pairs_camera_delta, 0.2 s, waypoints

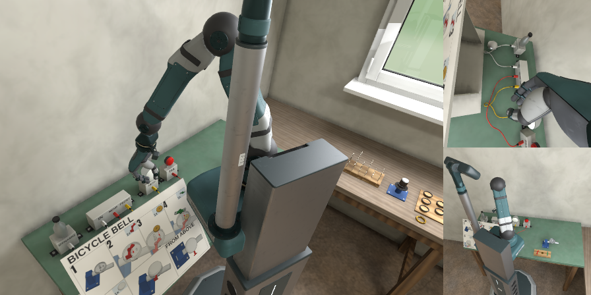R -251 109 1004, 36 66 66, -93 34 16, 18, tips 16 32 123, 21 63 125, 4 66 125. Camera 953, 9 -79 -61

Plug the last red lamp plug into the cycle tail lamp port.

position x=-5 y=+8 z=-29 rotation rx=-3.3 ry=+7.0 rz=+6.1 grip=+8 thumb thumb_x=+0 thumb_y=-5 thumb_z=+1 index index_x=+0 index_y=+5 index_z=+1 middle middle_x=+0 middle_y=+2 middle_z=+1
